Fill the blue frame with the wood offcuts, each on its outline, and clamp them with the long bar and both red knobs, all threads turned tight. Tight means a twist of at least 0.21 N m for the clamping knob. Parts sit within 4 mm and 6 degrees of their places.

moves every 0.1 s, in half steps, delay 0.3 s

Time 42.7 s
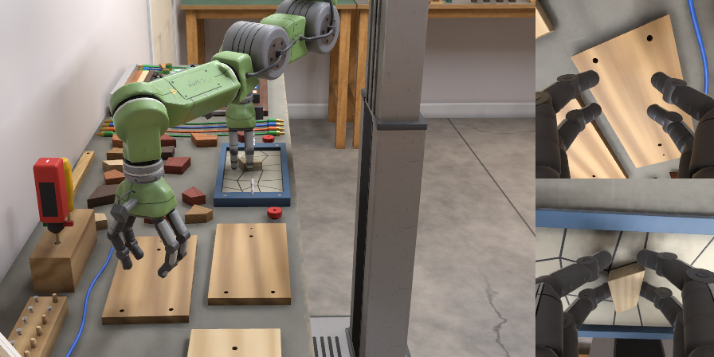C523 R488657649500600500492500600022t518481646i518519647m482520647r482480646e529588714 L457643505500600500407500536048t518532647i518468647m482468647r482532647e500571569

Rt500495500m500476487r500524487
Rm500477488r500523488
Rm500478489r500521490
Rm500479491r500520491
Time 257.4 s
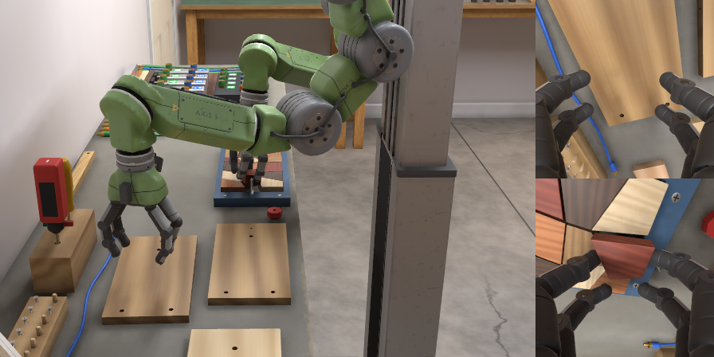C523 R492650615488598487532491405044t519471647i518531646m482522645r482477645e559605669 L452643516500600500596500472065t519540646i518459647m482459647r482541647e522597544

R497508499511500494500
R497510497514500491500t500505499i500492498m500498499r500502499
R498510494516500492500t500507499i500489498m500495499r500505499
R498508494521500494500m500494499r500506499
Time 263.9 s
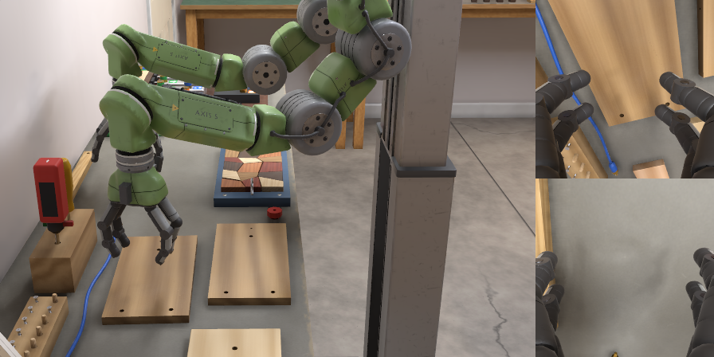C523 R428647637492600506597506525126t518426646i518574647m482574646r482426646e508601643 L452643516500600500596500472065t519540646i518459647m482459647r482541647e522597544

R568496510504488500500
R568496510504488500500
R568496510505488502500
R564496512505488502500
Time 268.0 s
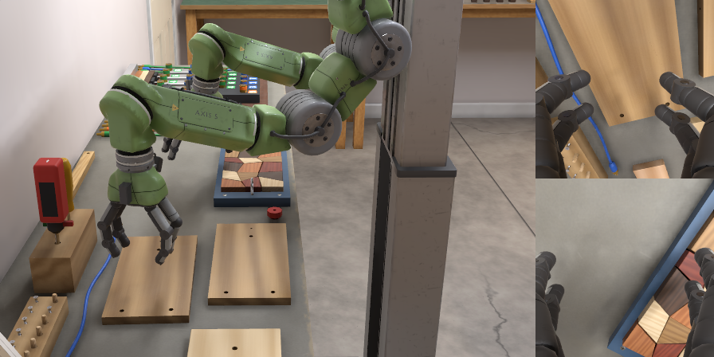C523 R463644640484598513586507551126t518426647i518574647m482573647r482426646e546600650 L452643516500600500596500472065t519540646i518459647m482459647r482541647e522597544

R491500499499504498500t500502500i500497500m500497500r500504501
R480500497497508499500t500505500i500495500m500495500r500505501
R464502495495514498500i500495500r500505500
R446504493493518498500t500502500i500497501m500497501r500504501
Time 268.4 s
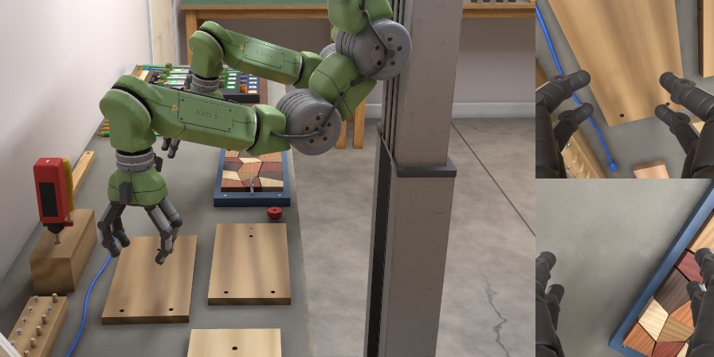C523 R463645641485598513586507551126t518426647i518574647m482573647r482426646e545600649 L452643516500600500596500472065t519540646i518459647m482459647r482541647e522597544

R426506492492518497500t500505501i500491502m500491502r500509502
R413508490492518497500t500499500i500499500m500499500r500501500
R401506488492520497500t500502501i500494501m500494501r500505501
R397506488494520496500t500498499i500504498m500505498r500495498
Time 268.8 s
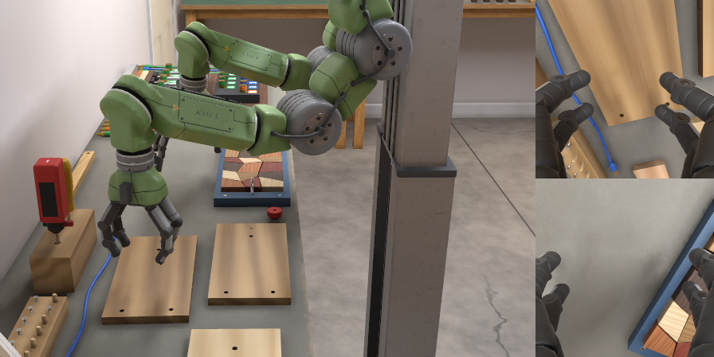C523 R451646639489599510592507539119t518432647i518567648m482567648r482434648e532602646 L452643516500600500596500472065t519540646i518459647m482459647r482541647e522597544

R397506488495518498500m500504499
R397506488493518498500
R403508488493518498500
R410508489494518496500i500501500
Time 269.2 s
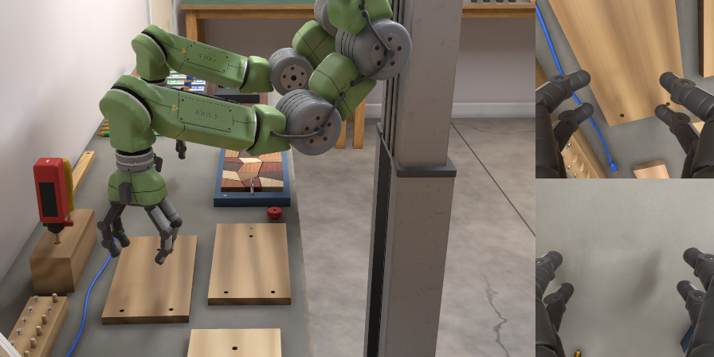C523 R429648636494600507597504525118t518432647i518566647m482566647r482433647e508601643 L451643516500600500596500472065t519540646i518459647m482459647r482541647e522597544

R426508492494518496500
R444508493493518498500
R467510498496514500500
R485510499497510499500
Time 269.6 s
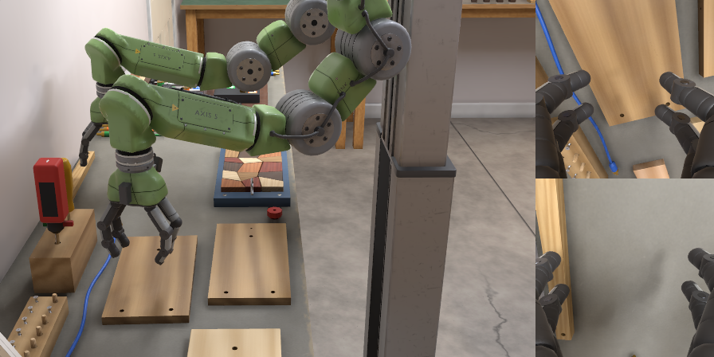C523 R411649634498600503599501513121t518431647i518568646m482568647r482432646e487595641 L451643516500600500596500472065t519540646i518459647m482459647r482541647e522597544

R497506499
hold
hold
hold
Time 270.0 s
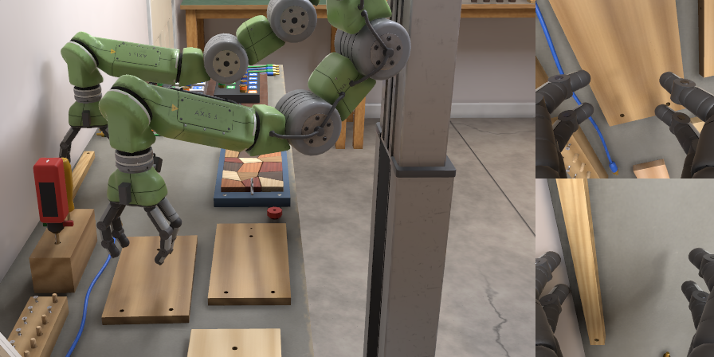C523 R404652633501600500600499504121t518431647i518569646m482568647r482432646e481593641 L452643516500600500596500472065t519540646i518459647m482459647r482541647e522597544

R501504502
R501512504
R501522504
R501528504
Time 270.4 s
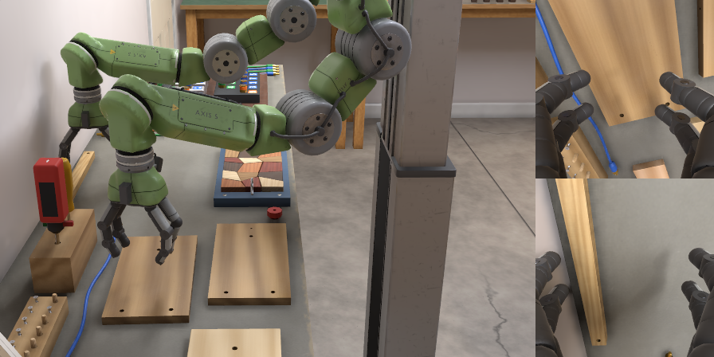C523 R404652633500600500600500504121t518431647i518569646m482568647r482432646e481593641 L452643516500600500596500472065t519540646i518459647m482459647r482541647e522597544

R503526501
R503518501
R509508501
R513502501
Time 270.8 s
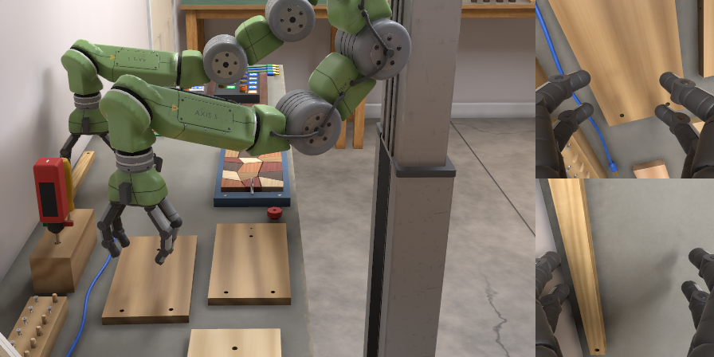C523 R404657633500600500600500504121t518431647i518569646m482568647r482432646e481594641 L451643516500600500596500472065t519540646i518459647m482459647r482541647e522597544

R522500500
R529498502r500501501
R535498502
R536500504
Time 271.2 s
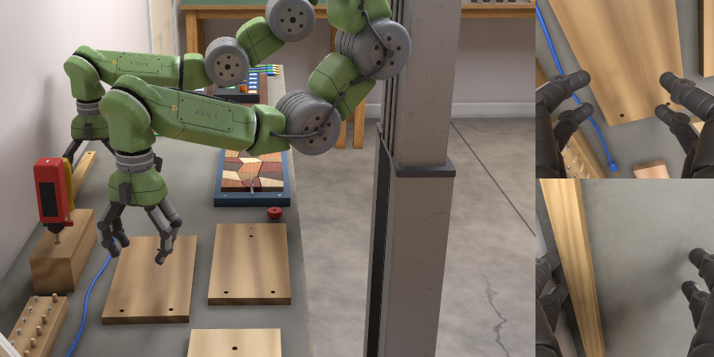C523 R406659633500600500600500504122t518431647i518569646m482568647r482431646e484596641 L451643516500600500596500472065t519540646i518459647m482459647r482541647e522597544

R535500502r500501500
R529500502
R522500500
R515498501
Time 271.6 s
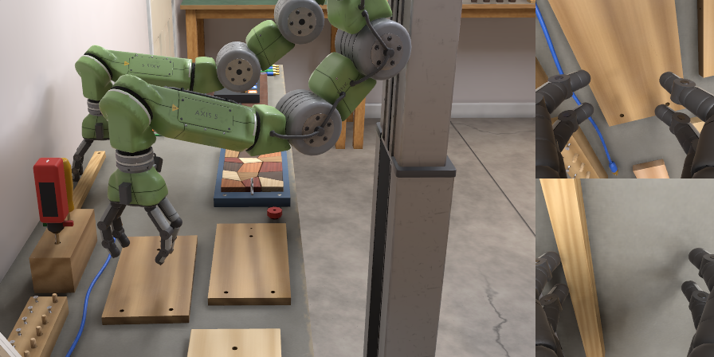C523 R413659634500600500600500504122t518431647i518569646m482568647r482431647e491599642 L452643516500600500596500472065t519540646i518459647m482459647r482541647e522597544

R509500501
hold
hold
hold
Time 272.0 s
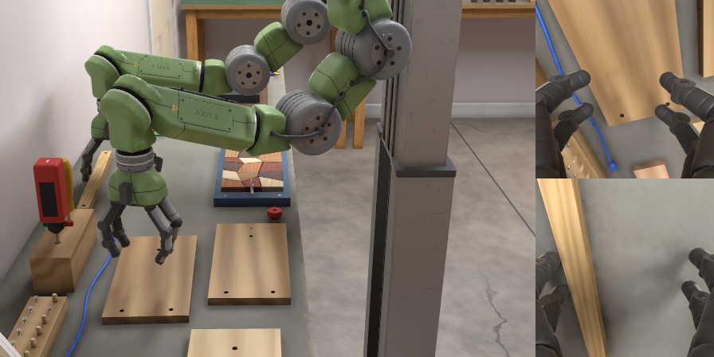C523 R417659634500600500600500504122t518431647i518569646m482568647r482432646e494600642 L452643516500600500596500472065t519540646i518459647m482459647r482541647e522597544

R492498501t500506500i500494500m500495500r500506500
R483498500t500512500i500488500m500490500r500512500
R476504498t500511500i500488500m500489500r500512500
R472508500t500508500i500488500m500489500r500512500
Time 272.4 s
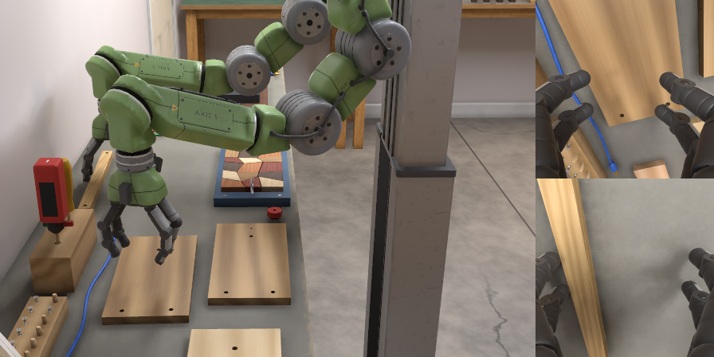C523 R416659634500600500600500504119t518432647i518567647m482567647r482433647e493600642 L452643516500600500596500472065t519540646i518459647m482459647r482541647e522597544

R472508500t500505500i500488500m500489500r500512500
R472504500t500505500i500488500m500489500r500512500
R477504500t500505500i500488500m500489500r500512500
R478502500t500507500i500488500m500489500r500512500
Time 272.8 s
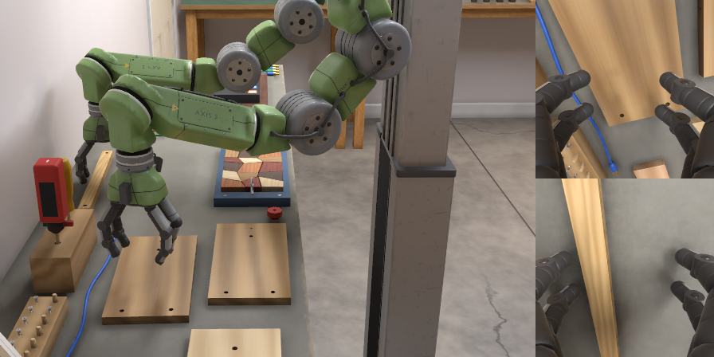C523 R409661634501600500600499504088t518446647i518550647m482551647r482450647e487597641 L451643516500600500596500472065t519540646i518459647m482459647r482541647e522597544

R483502500t500508500i500488500m500489500r500512500
R489502500t500509500i500488500m500488500r500512500
Rt500509500i500488500m500488500r500512500
R500498500t500510500i500488500m500488500r500512500
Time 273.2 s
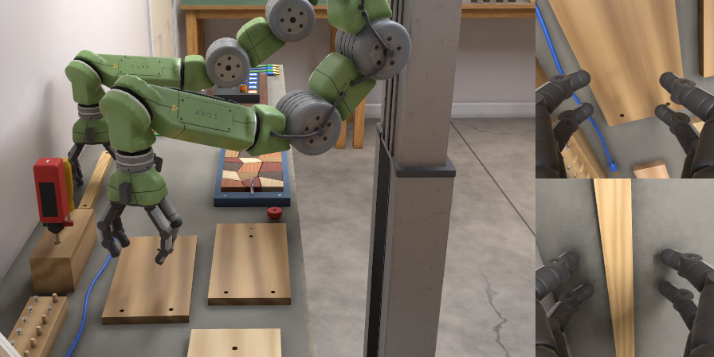C523 R405662633500600500600499504069t518453647i518537647m482540647r482463647e481595641 L452643516500600500596500472065t519540646i518459647m482459647r482541647e522597544

Rt500512500i500488500m500487500r500512500
Rt500512500i500490500m500487500r500510500
Rt500512500i500495500m500494500r500505500
Rt500513500i500496500m500495500r500504500
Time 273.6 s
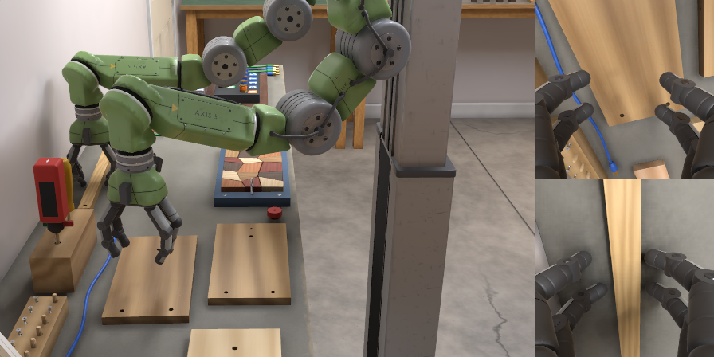C523 R404662633500600500600500504042t518465647i518523647m482526647r482477647e481595641 L452643516500600500596500472065t519540646i518459647m482459647r482541647e522597544

Rt500502499i500496498m500495498r500505498
Rt500503498i500488496m500487495r500513496
Rt500507496i500482493m500480492r500519492
Rt500510496i500481492m500479491r500522491
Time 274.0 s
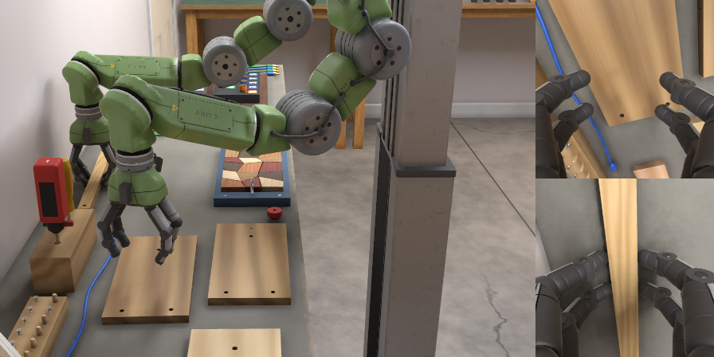C523 R404662633500600500600500504024t518478646i518518646m482519647r482481647e481595641 L452643516500600500596500472065t519540646i518459647m482459647r482541647e522597544

Ri500483493m500480492
hold
hold
hold
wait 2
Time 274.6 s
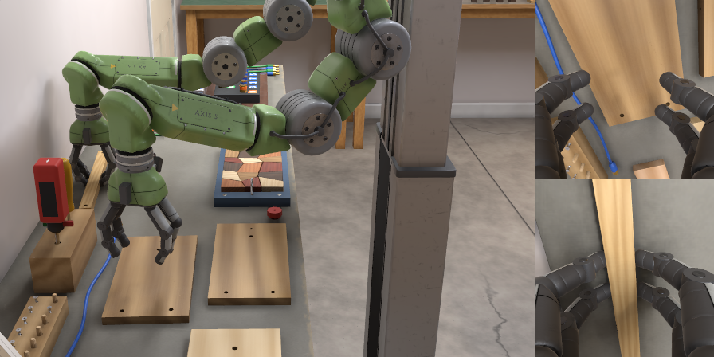C523 R404662633500600500600500504021t518478645i518515646m482517646r482481647e481595641 L452643516500600500596500472065t519540646i518459647m482459647r482541647e522597544

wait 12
R503492501
R503482501
R503472501
R502462499
R504454499
R509446495
R522426479
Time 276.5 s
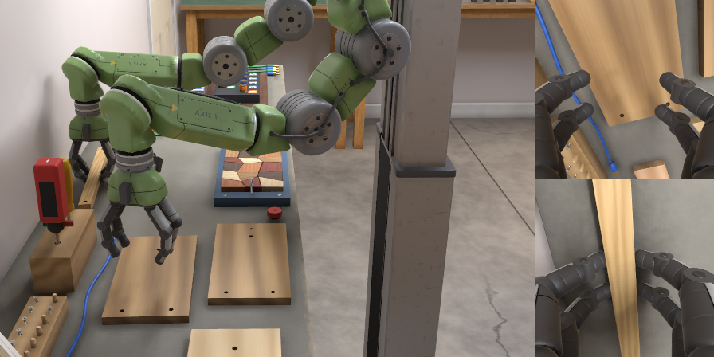C523 R404657633500600500600500504021t518478645i518515646m482517646r482481647e481594641 L451643516500600500596500472065t519540646i518459647m482459647r482541647e522597544

R538408464500502500500
R549402454
R555408447
R562418438
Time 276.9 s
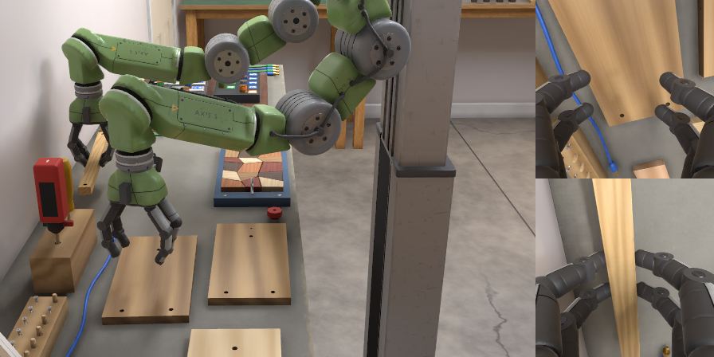C523 R408641629499600500600501503021t518478645i518515646m482517646r482481647e484592639 L451643516500600500596500472065t519540646i518459647m482459647r482541647e522597544

R567432434499502498500
R570450431
R569466433
R560478443
